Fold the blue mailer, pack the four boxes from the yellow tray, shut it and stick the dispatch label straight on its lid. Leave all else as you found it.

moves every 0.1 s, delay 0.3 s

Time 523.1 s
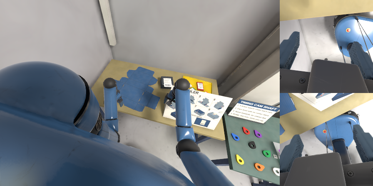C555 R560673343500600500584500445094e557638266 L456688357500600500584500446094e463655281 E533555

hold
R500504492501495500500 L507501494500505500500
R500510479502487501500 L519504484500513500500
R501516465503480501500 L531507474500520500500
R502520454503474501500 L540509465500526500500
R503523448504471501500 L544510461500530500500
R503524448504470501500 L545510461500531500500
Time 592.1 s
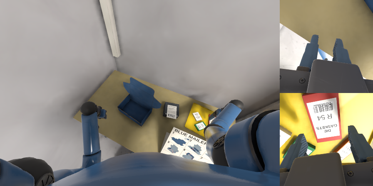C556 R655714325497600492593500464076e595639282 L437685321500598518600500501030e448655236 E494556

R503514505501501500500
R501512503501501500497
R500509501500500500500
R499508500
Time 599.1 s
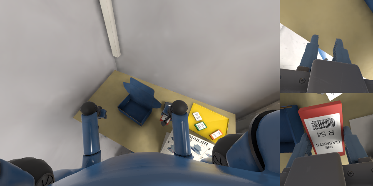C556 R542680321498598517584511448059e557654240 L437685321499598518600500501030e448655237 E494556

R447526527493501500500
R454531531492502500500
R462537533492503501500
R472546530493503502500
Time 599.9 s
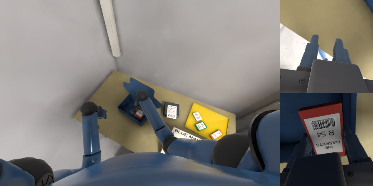C556 R503707341498600497582500443059e542650275 L437685321500598518600500501030e448655236 E494556

R501514501
R500507501
R500504500500501500512
R500502501
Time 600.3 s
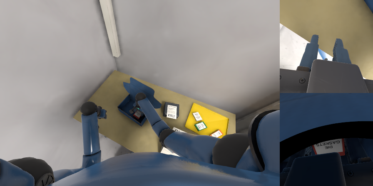C556 R501722345495600493582500442059e540649279 L437685321500598518600500501030e448655236 E494556

R500501501500500500500
hold
hold
hold
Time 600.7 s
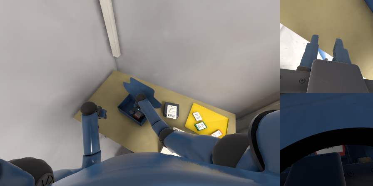C556 R501724345495600493581500441059e540649280 L437685321500598518600500501030e448655236 E494556

hold
hold
R500483500501498499500
R501465500502496498494
R506451496504494496500
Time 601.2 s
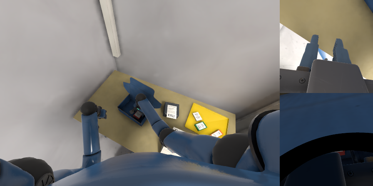C556 R501724345495600493581500442071e540649280 L437685321500598518600500501030e448655236 E494556

R514444491506491494500
R528445486509487492500
R540453482509484492500
R550462481508484492500
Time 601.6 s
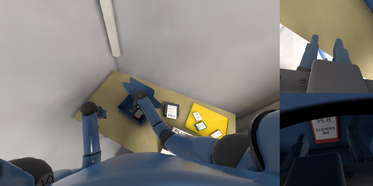C556 R504704344500600500586500449071e542651274 L437685321500598518600500501030e448655236 E494556

R556469482507484493500
R559474483506484494500
R560476485505485495500
R561477487505486496500
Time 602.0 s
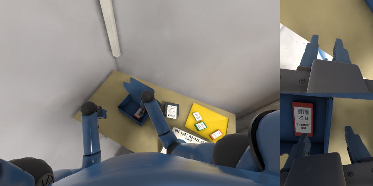C556 R524687336509599514596496471065e551654259 L437685321500598518600500501030e448655236 E494556

R562479488505486496500
R562480489504486495500
R563481490505486494500
R563481490506486494500
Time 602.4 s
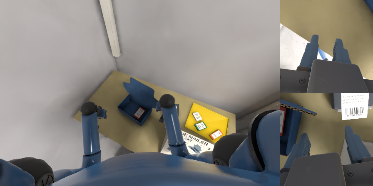C556 R550677331510596524599492492065e556655245 L437685321500598518600500501030e448655236 E494556

R563482490506486493500
R563482489506487492500
R564482489506487492500
R563482488507487492500
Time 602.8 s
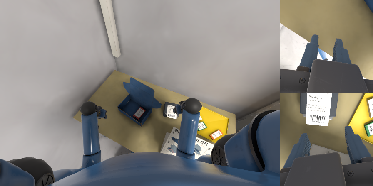C556 R574669327510594533598486510065e553654240 L437685321500598518600500501030e448655236 E494556

R563482487508487492500
R563481486508487492500
R562480485508488492500
R561480484508488493500
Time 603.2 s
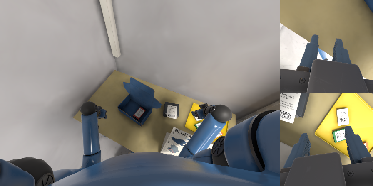C556 R601661322512588545593473527065e550654244 L437685321500598518600500501030e448655236 E494556

R561481484508487493500
R561483484507487493500
R561485484507486493500
R561491487507483494500
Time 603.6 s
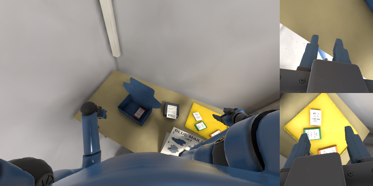C556 R631652315510580560581458542065e566654255 L437685321500598518600500501030e448655236 E494556

R559500492505480494500
R549517501501477496500
R537533510497475498500
R519547517494473500500
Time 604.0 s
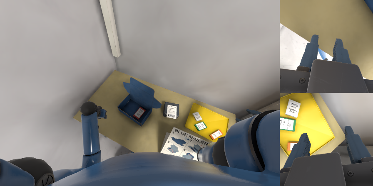C556 R657648309500573569564447556065e590647257 L437685321500598518600500501030e448655236 E494556

R502557521490473501500
R485561519486473501500
R473560515484473501500
R464558510483473502500
